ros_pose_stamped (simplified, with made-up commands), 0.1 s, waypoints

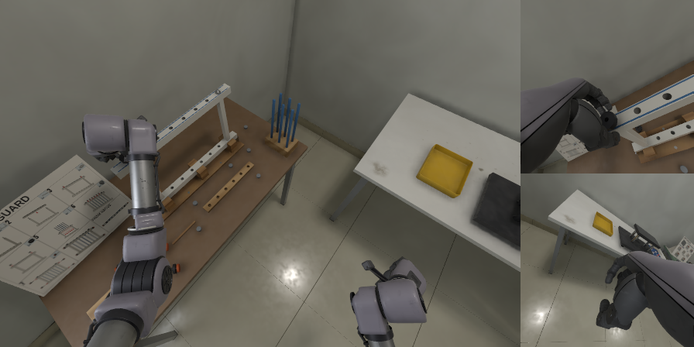R 261 -379 205, 0 0 -100, 42 -91 0, 17, tips 15 24 109, 23 69 110, 5 44 74, -11 40 66, -27 37 60. L 650 344 361, 2 -2 -100, -62 -78 0, 41, tips 15 -19 124, 23 -75 126, 5 -75 126, -11 -40 66, -27 -37 59. Base. Head -6 60. Camera 226 -7 923, 50 -6 -87, -11 -99 0
right_pose: {position: {x: 0.2614, y: -0.3793, z: 0.2047}, orientation: {x: 0.977, y: 0.215, z: 0.001, w: 0.001}}
right_gripper: {position: 0.0170}
right_thumb: {thumb_x: 0.0152, thumb_y: 0.0241, thumb_z: 0.1085}
right_index: {index_x: 0.0229, index_y: 0.0686, index_z: 0.1097}
right_middle: {middle_x: 0.0050, middle_y: 0.0436, middle_z: 0.0739}
right_ring: {ring_x: -0.0113, ring_y: 0.0400, ring_z: 0.0661}
right_little: {little_x: -0.0270, little_y: 0.0374, little_z: 0.0597}
left_pose: {position: {x: 0.6496, y: 0.3444, z: 0.3612}, orientation: {x: 0.944, y: -0.330, z: 0.014, w: 0.005}}
left_gripper: {position: 0.0414}
left_thumb: {thumb_x: 0.0148, thumb_y: -0.0186, thumb_z: 0.1242}
left_index: {index_x: 0.0230, index_y: -0.0752, index_z: 0.1258}
left_middle: {middle_x: 0.0050, middle_y: -0.0750, middle_z: 0.1255}
left_ring: {ring_x: -0.0113, ring_y: -0.0400, ring_z: 0.0659}
left_little: {little_x: -0.0270, little_y: -0.0374, little_z: 0.0592}
base: {forward: 0.0000, left: 0.0000, turn_left: 0.000}
head: {pan: -0.111, tilt: 1.046}

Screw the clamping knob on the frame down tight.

right_pose: {position: {x: 0.2622, y: -0.3797, z: 0.2050}, orientation: {x: 0.978, y: 0.209, z: 0.000, w: 0.003}}
right_gripper: {position: 0.0181}
right_thumb: {thumb_x: 0.0151, thumb_y: 0.0242, thumb_z: 0.1085}
right_index: {index_x: 0.0230, index_y: 0.0679, index_z: 0.1096}
right_middle: {middle_x: 0.0050, middle_y: 0.0440, middle_z: 0.0742}
right_ring: {ring_x: -0.0113, ring_y: 0.0399, ring_z: 0.0662}
left_pose: {position: {x: 0.6500, y: 0.3444, z: 0.3613}, orientation: {x: 0.996, y: -0.091, z: 0.006, w: 0.005}}
left_gripper: {position: 0.0402}
left_thumb: {thumb_x: 0.0148, thumb_y: -0.0201, thumb_z: 0.1246}
left_index: {index_x: 0.0232, index_y: -0.0727, index_z: 0.1258}
left_middle: {middle_x: 0.0050, middle_y: -0.0729, middle_z: 0.1255}
left_ring: {ring_x: -0.0114, ring_y: -0.0401, ring_z: 0.0656}
left_little: {little_x: -0.0273, little_y: -0.0376, little_z: 0.0588}
base: {forward: -0.0001, left: 0.0003, turn_left: 0.000}
head: {pan: -0.108, tilt: 1.046}
